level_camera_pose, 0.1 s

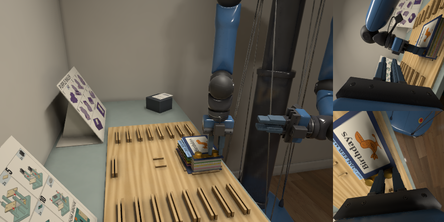R 172 405 685, 0 100 0, 100 0 -6, 24. L 292 280 635, -100 -4 8, -3 99 13, 16. Base. Camera 489, 0 36 93, 100 -1 0
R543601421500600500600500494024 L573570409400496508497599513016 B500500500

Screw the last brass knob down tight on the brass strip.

R543601421500600500597500475000
